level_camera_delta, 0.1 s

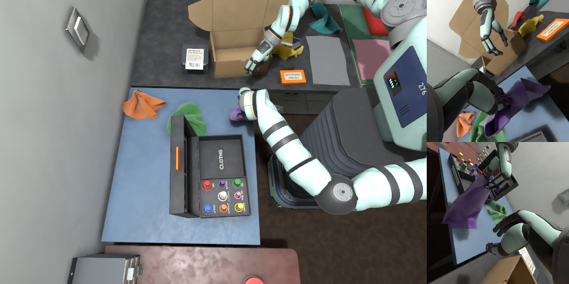R 172 708 596, -7 100 -5, -82 -8 -57, 26, tips 13 20 104, 17 59 105, 3 58 105. L 121 705 438, -1 100 4, 20 4 -98, 0, tips 12 -23 103, 17 -35 103, 3 -35 103. Base. Camera 870, 2 92 39, 100 -2 0

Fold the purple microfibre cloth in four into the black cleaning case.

R500500500500500500501t500500500i500500500m500500500 L492474500500499500500t503480493i498511493m501504497 B500500500
